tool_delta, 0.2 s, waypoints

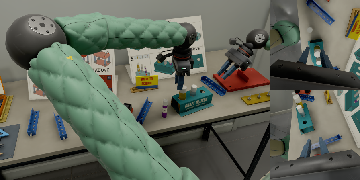R 385 582 880, -65 74 -20, -30 0 96, 27. L 160 534 748, 0 100 0, -4 0 100, 37. Camera 679, -2 60 80, 100 3 0

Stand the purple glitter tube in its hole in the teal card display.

R500500500500500500500 L536478513500500499500
